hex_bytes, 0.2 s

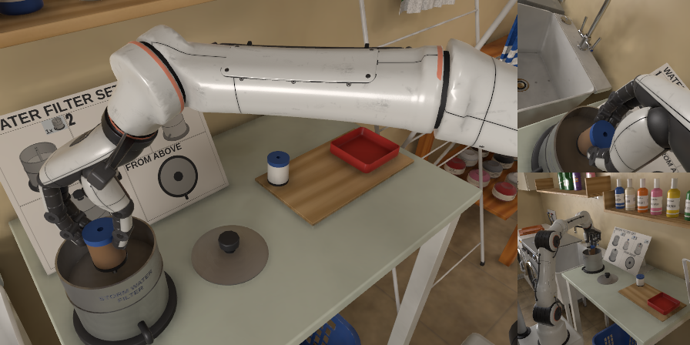R -240 445 426, 1 100 0, -96 1 28, 38, tips 23 36 176, 34 94 178, 8 96 177, -14 57 86, -30 57 78. Camera 630, -1 62 79, 100 1 0

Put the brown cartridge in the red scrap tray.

8007FA680800800800D978008008008008008008008008008018067EE7F680B7EA
